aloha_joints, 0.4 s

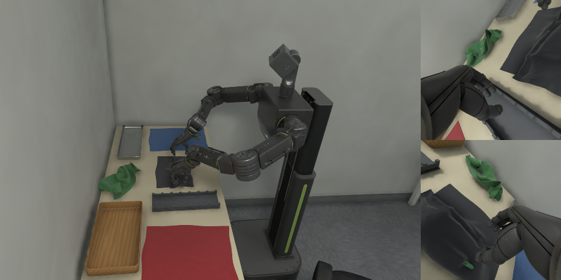R joints 67 41 -87 109 37 -74 75, 524 -120 102, -5 0 -100, 100 0 -5, 50, tips 12 9 105, 18 71 106, 3 71 105, -11 71 103, -23 74 92. L joints 87 41 -108 104 54 -49 57, 537 115 108, -8 3 -100, -92 37 9, 24, tips 13 -21 104, 18 -58 105, 3 -57 105, -11 -58 102, -23 -59 92. Torso joints 737. Base. Camera 636 1297 1069, -16 -84 -52, -99 14 7
[1.515, 0.719, -1.893, 1.809, 0.947, -0.857, 0.992, 0.30, 0.013, -0.021, 0.104, 0.018, -0.058, 0.105, 0.003, -0.057, 0.105, -0.011, -0.058, 0.102, -0.023, -0.059, 0.092, 1.176, 0.719, -1.513, 1.906, 0.646, -1.289, 1.306, 0.62, 0.012, 0.009, 0.105, 0.018, 0.071, 0.106, 0.003, 0.071, 0.105, -0.011, 0.071, 0.103, -0.023, 0.074, 0.092, 0.737, 0.000, 0.000, 0.000]

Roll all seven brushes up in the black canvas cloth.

[1.515, 0.719, -1.893, 1.809, 0.948, -0.857, 0.992, 0.30, 0.013, -0.021, 0.104, 0.018, -0.057, 0.106, 0.003, -0.057, 0.105, -0.010, -0.058, 0.103, -0.024, -0.059, 0.092, 1.176, 0.719, -1.513, 1.905, 0.646, -1.289, 1.306, 1.00, 0.012, -0.009, 0.104, 0.018, 0.089, 0.104, 0.003, 0.089, 0.105, -0.011, 0.090, 0.102, -0.023, 0.088, 0.086, 0.737, 0.000, 0.000, 0.000]
